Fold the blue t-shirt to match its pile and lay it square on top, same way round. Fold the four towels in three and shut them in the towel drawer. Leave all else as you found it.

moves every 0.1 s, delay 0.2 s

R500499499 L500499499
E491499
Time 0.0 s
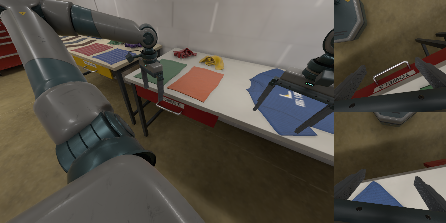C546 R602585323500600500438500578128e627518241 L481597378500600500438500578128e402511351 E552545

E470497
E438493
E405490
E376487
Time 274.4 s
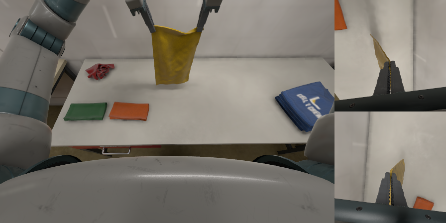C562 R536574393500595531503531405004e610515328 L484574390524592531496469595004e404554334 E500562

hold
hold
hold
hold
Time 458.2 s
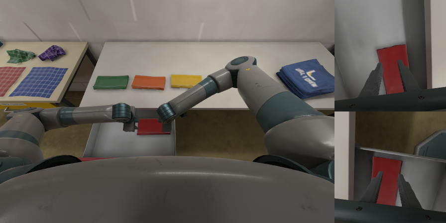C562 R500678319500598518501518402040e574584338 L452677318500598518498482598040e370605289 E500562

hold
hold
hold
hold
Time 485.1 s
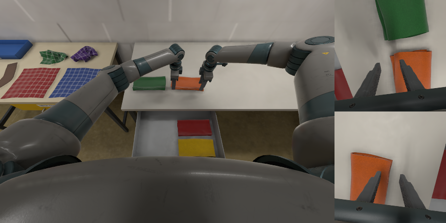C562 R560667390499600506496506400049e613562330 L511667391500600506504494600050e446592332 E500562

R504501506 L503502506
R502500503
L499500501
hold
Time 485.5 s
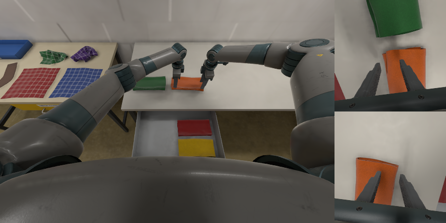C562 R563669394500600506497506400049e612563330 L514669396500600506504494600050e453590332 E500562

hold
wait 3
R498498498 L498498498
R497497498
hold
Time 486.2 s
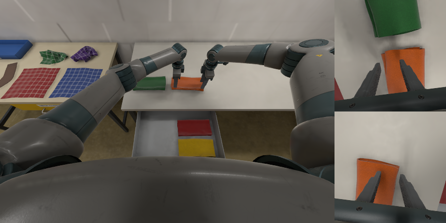C562 R563669395500600507496507400049e612564330 L514669397500600507504493600050e454590332 E500562

L498498498
hold
hold
hold
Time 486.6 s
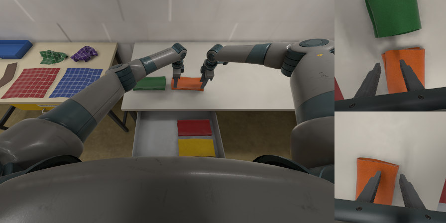C562 R563669394500600507496507400049e612563330 L514669396500600507504493600050e453590332 E500562

R499505499 L499505499
R499512499 L499512499
R499519499e489512504 L499519498
R498521499500500499500 L500521498501500499500
R498518499 L500518498
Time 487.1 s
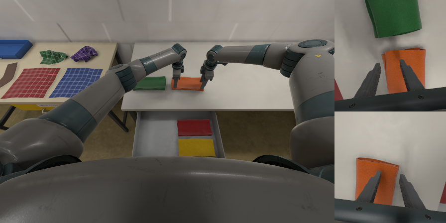C562 R563671395500600507496507400049e611565331 L514671396500600507504493600050e454591332 E500562

R498512499 L500513499
R499506499
L499502498
hold
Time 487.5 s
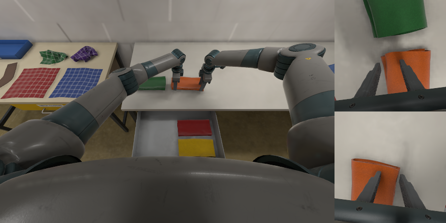C562 R563677395500600507497507400049e609568331 L514677396500600507503493600050e455594330 E500562

hold
hold
R499499498
R499500498 L499500499
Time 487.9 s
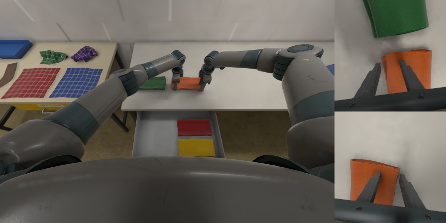C562 R563678395500600507497507400049e608568331 L514678396501600507503493600050e455594330 E500562

R500502499 L499501499
R500503499 L499503499
R499503499 L499503499
R499503499 L499503499
R499504499 L499503499
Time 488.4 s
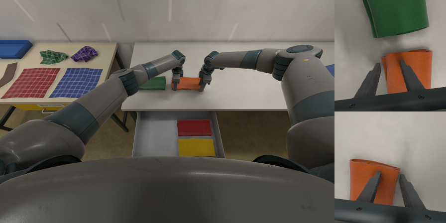C562 R563679395500600507496507400049e608569331 L514679396501600507503493600050e456594330 E500562

hold
L499502499
hold
R499502499
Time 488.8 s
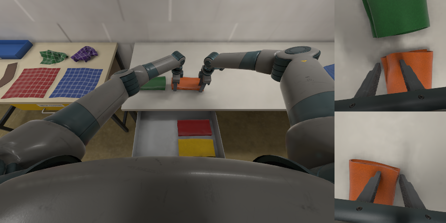C562 R563680395500600507497507400049e608570332 L514680397500600508503492600050e457595330 E500562

hold
R499502499500500500497 L499502499499500500496
hold
R499502498500500500493 L499502498499500500493
hold
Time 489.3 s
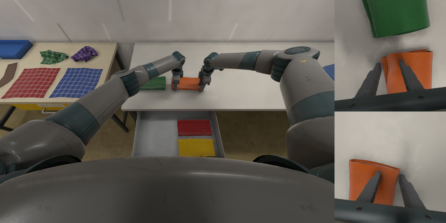C562 R563680395500600508496508400046e608570332 L514680397500600508504492600046e457595330 E500562

R500502498499500500496 L498502497500500500496
hold
R500502497499500500494 L498503497499500500494
hold
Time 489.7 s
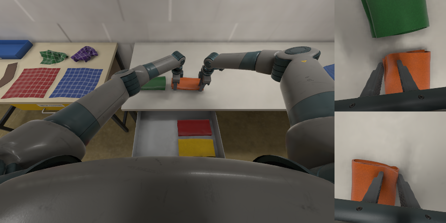C562 R563680396500600508496508400036e608570332 L514680397500600508504492600036e457595330 E500562

R500503497499500499496 L499502498499500500496
hold
R500503497499500499494 L498503497499500500494
hold
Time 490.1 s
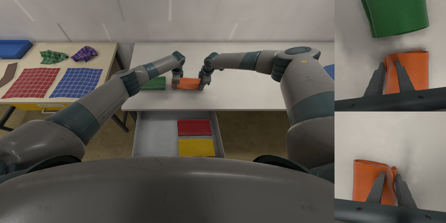C562 R563680396500600508496508400028e608570332 L514680397500600508504492600027e457595330 E500562

R500503497499500500494 L498503497499500500494
hold
R500503497499500500494 L498503498499500500494
hold
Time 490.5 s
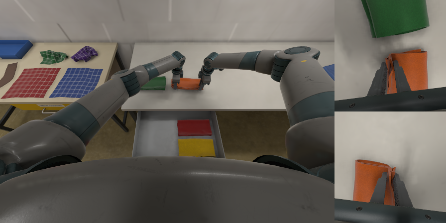C562 R563680396500600508496508400018e608570332 L514680397501600508504492600018e457595330 E500562

R500503497499500500493 L498502499500500500493
hold
L498503498
hold
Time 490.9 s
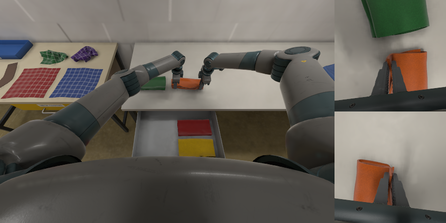C562 R562680396500600508496508400009e608570332 L514680397501600508504492600009e457595331 E500562

R501504497499500499500
hold
R501503497
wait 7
R501504498
hold
hold
R501503497
hold
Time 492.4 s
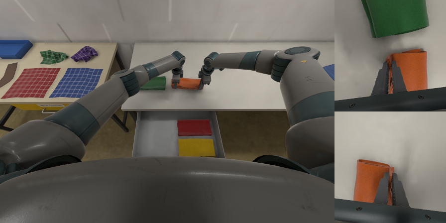C562 R562680396500600508496508400009e608570332 L514680397501600508504492600009e457595331 E500562

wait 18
L498502498
hold
L498503498
hold
hold
hold
hold
hold
hold
hold
hold
hold
hold
hold
hold
hold
hold
hold
hold
R501502498 L498502499
R501501498 L498500499
R501497499 L498496500
R501493500500500499500 L498492501
R500487501 L498487502
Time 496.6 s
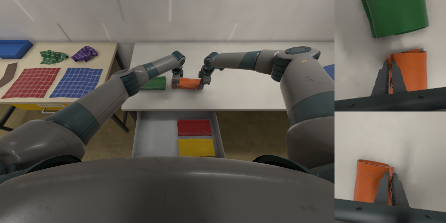C562 R562680396500600508496508400009e608570332 L514679397501600508504492600008e457595330 E500562

R500481502501500499500 L498482502501499500500
R499475501502500499500 L498476501502499500500
R500471500 L499472500
R499467497 L498467498
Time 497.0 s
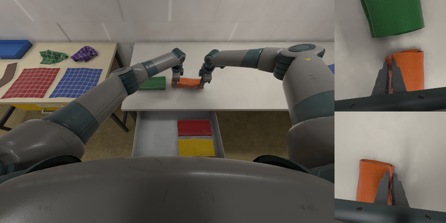C562 R562676396501600508497508400009e609568331 L514675398501600508504492600008e456593331 E500562

R498464495 L498464495501499501500
R496463491500499500500e510478497 L496462489
R495462486e509476498 L495462483500499500500
R492466479500498500500 L491466475500499500500
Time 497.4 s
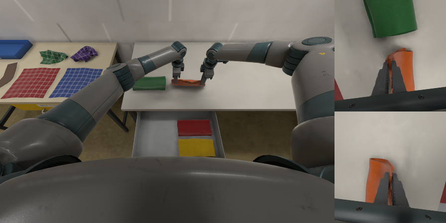C562 R562665395501600510497510401009e612562331 L514665397500600510503490599008e451590333 E500562

R488470473 L487470470500498500500
R484477469501498500500 L484478464500498500500
R482482466 L482483463500498500500
R480487465501498500500 L480487461e467504497
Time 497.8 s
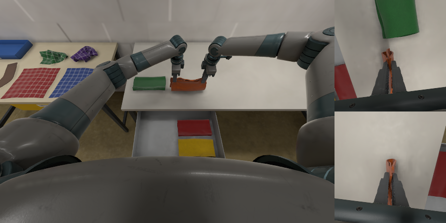C562 R560654389501599510498510401009e617554329 L511654389500599511501489599008e442588334 E500562

R479490464 L479490461500499500500
R476492465 L476493461501499500500
R475495465501499500500e494496504 L475496462501499500500
R472498466502499500500 L472499464501499500500
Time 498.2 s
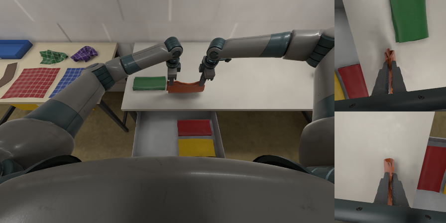C562 R554649377500599512500512401009e620551327 L505649377500599512500488599008e430590333 E500562

R470499467503499500500 L470500466502499500500
R468500468 L468501468
R467500470503500500500 L467501469502500500500
R467501471503500500500 L467501470502500500500
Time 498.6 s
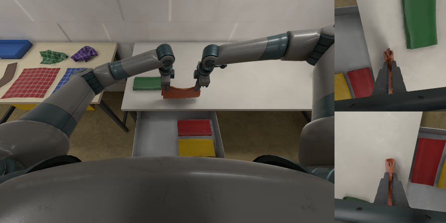C562 R545649366500599514501514401009e619550328 L496648365500599515498485599008e418593329 E500562

R466502471503500500500 L466502471503500501500
R466502472503500500500 L465502472503500501500
R465502472503500500500 L465502473503500501500
R465502473503500500500 L465503473503500500500
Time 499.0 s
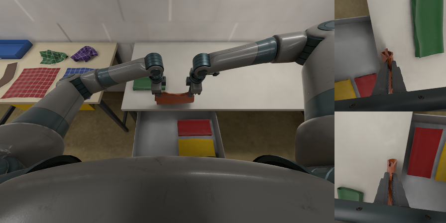C562 R534650356500598517501517402009e613552332 L486649355500598518498482598008e406596324 E500562

R465504473503500500500e466511514 L465504473503500500500
R465506474505500500500e465512514 L465505474504500500500
R466509475506499500500 L466508475505500500500
R470516477507499500500 L469516477507500500500
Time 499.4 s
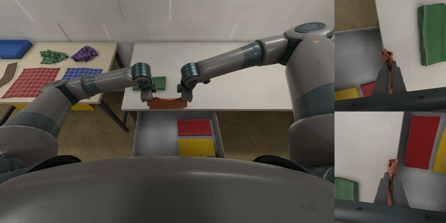C562 R522651347500598521501521402009e603556336 L474650347500598522498478598008e394597317 E500562

R473523480508500500500 L473523480508500500500
R478530483509500500500 L478530483508500501500
R482534486509500500500 L482534486508500501500
R486537489508500500500 L486537489508500500500
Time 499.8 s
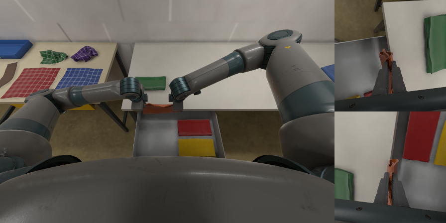C562 R513657340500596529501529404009e591562340 L464656339500596529499471596008e383600307 E500562

R490539492508500500500e478536496 L490539491508500500500
R495541494508500500500e484535494 L494540494508500500500
R498541496507500500500e488533492 L497541496507500500500
R500541498506500500500e492533490 L500541498506500500500
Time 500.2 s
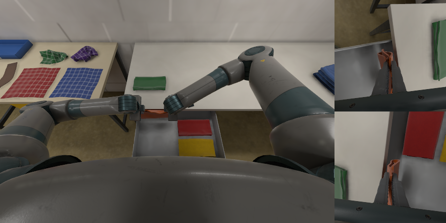C562 R508670337501593538501538407009e582575339 L459669336499593538498462593008e377605297 E500562

R501541499505500501500e494531489 L501541498505500500500
R501540498 L501540498504500500500
R501538496503499500500 L500538496
R501534492501500500500 L500534493
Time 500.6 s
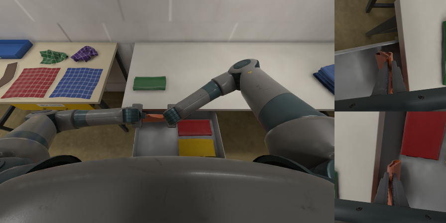C562 R507684337500590544501544410009e578586336 L459683336499590544498456590008e377612291 E500562

R501531488500500500500 L500531489500500500500
R501527486498500500500 L500528485499500500500
R501525484e496516492 L501524484498500500500
R501522484496500500500e497512494 L500522483496500500500
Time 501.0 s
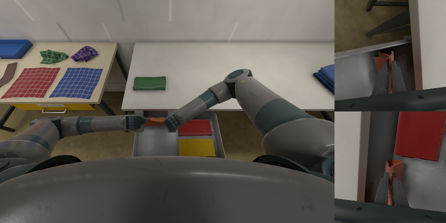C562 R508696334500590545501545411009e577595333 L459695333499590545498455590008e379617286 E500562

R500520483494500501500e499509495 L501519484494500500500
R501517484493500501500 L500516484493500500500
R501514484493500500500 L501513484493500500500
R501511485494500500500 L501511485494500500500e502500503
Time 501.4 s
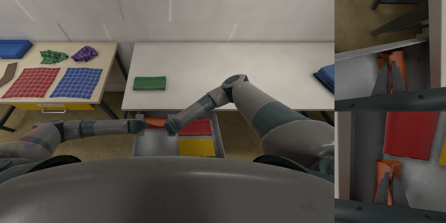C562 R508704329500592540501540408009e576600330 L459703328499592540498460592008e380620284 E500562

R500508486494500500500 L501509486494500500500
R501507488495500500500 L500507489495500500500
R501505491496500500500 L500505491496500500500
R501503493 L500503493
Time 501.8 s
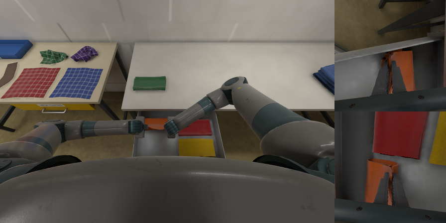C562 R508708324500594533501533406009e576602329 L459707323499594533498467594008e380620284 E500562

R501502495498500500500 L500502495498500500500
hold
hold
L501499499
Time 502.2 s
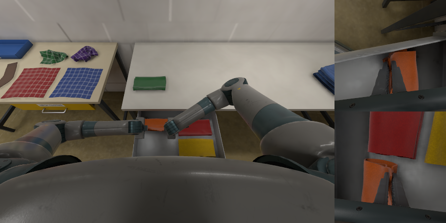C562 R508709322500595530501530405009e576603329 L459708321500595530498470595008e380620284 E500562

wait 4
R502500500 L502500499
hold
hold
hold
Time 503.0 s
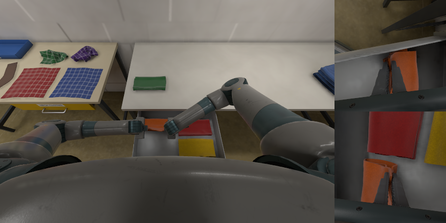C562 R508709322500595530501530405009e577603329 L460708321500595530498470595008e380620284 E500562

hold
R501497499500500500524 L501499500500500501524
R501496499
hold
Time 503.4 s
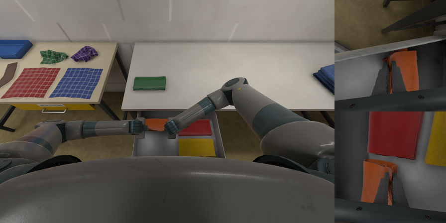C562 R508709322500595530501530405011e577603329 L460708321500595530498470595008e380620284 E500562

R500497499 L500499499
R500498497 L500498497
R500498494500500501500 L500497494501501500500
R500497489 L500497489500501500500
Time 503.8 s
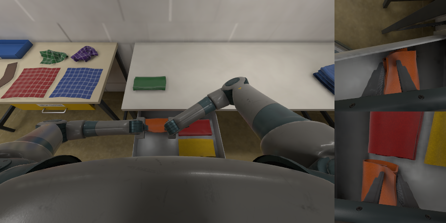C562 R508708322500595530501530405033e577603329 L460708321499595530498470595032e381620284 E500562

R500497485499500501500 L500497485499501500500
R500496482 L501496483498500500500
R501495482498500500500e498501500 L501495482
R501493483 L501493483
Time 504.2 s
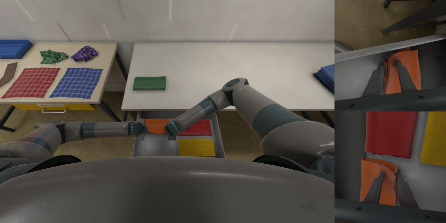C562 R508708319499596529501529404033e577603328 L460708318499596530499470596032e380620283 E500562

R500491485 L500492485499500500500
R500488488 L500487489
R500483493 L500483492
R501476497 L501475497
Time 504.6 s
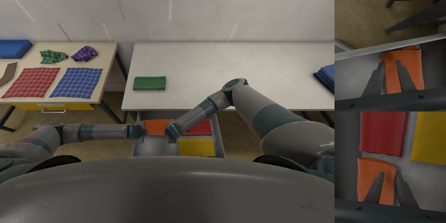C562 R508705313499596528501528404033e577604328 L460705313500596528499472596032e379621281 E500562

R501469501 L501470500500500501503
R501464503e503477512 L501464504
R501462506499500500505e503473514 L501462506499500500500
R501462507496500500500e506469514 L501461507496500500500
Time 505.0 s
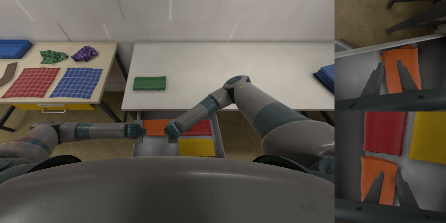C562 R508697313499596528501528404033e578601330 L460697312499596528499472596035e378619282 E500562

R501462509493500500507e509466514 L501462509493500500504
R500465510492500500500 L501465510492500500500
R501470510492500500500 L501470510492500501500
R501477507494500500500 L501477507494500501500
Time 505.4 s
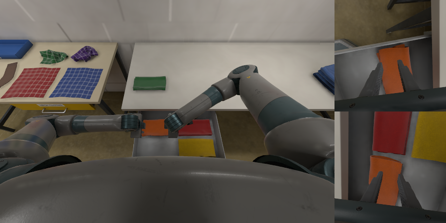C562 R508684316499597523501523403040e580591334 L460685315500597523499477597039e377614287 E500562

R500484505496500500500 L501484505496500500500
R501491502498500500500 L501491501497500500500
hold
hold
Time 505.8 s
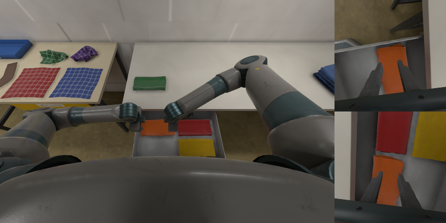C562 R508677318500599517501517401040e582583337 L460677317500599517499483599039e377610293 E500562

hold
R499497503 L500497503
R498494508499500500503 L498493508500500500503
R496488517 L496487518
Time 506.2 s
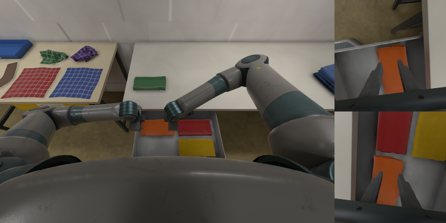C562 R508677318500599516501516401040e582582337 L460677317499599515499485599039e377609293 E500562

R494482526 L494482527499500500500
R492477537498500500500 L492477537
R489474546498500500504e498468509 L490474545498499500504
R488477552497500500500 L488477551498499500500
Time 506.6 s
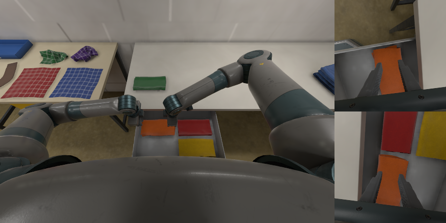C562 R507673325500599515501515401043e583578339 L458673324500599515499485599042e376606296 E500562

R486482555 L487481555498500500500e500474520
R486488557498500500500 L487487557498500500500
R486492558498500500500 L486491558498500500500
R486494558498500501500 L487494558498500500500
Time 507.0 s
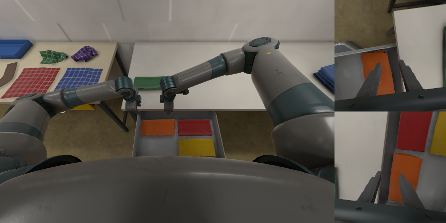C562 R502666342500599512501512401047e581569341 L454666341499599512499488599046e375598301 E500562

R486496558498500501503 L486495558498500500504
R487497558498500501500e476500503 L487495559
R486498558e471500503 L487496559499499500500
R487499557499500500500 L487499557499499500500
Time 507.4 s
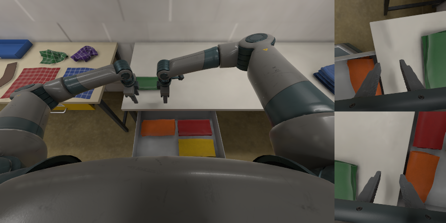C562 R497664362500600508502508400050e576566342 L449664361500600509499491600050e378593307 E500562

R487501554 L488501554
R489505547 L489505547500500500500
R491509540 L490508541
R494511532 L493510532
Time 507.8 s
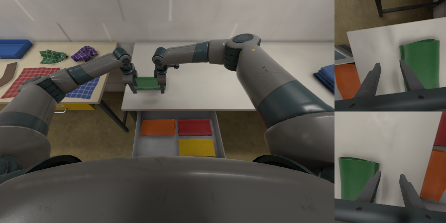C562 R491664381500600506502506400050e565567343 L444664380500600506498494600050e384590314 E500562

R495511524 L495510525
R497508517 L497508516
R498505510 L498505510
R500503505 L499502505
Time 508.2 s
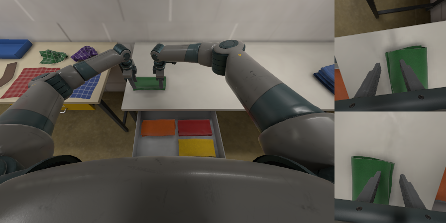C562 R489668392500600506502506400050e555571341 L441668391500600506498494600050e390589318 E500562

hold
L501499500
hold
hold
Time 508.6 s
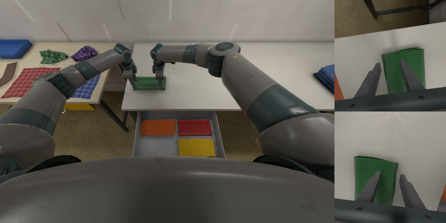C562 R488670394500600507502507400050e552573341 L440669393500600507498493600050e392590319 E500562

R502504499 L501505499
R502510499 L502511498
R503517498 L502518498
R503519499 L503521498
R503517498 L503518498
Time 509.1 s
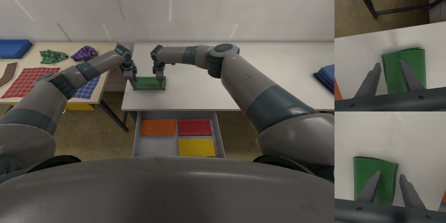C562 R488672394500600507502507400050e552574340 L440671393500600507498493600050e392591319 E500562

R503512498 L503513499
hold
L501502499
R501500499
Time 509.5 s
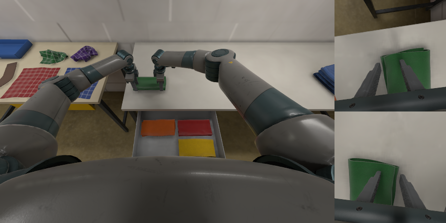C562 R489677394500600507502507400050e551578339 L441677393500600507498493600050e394594318 E500562

hold
hold
hold
hold
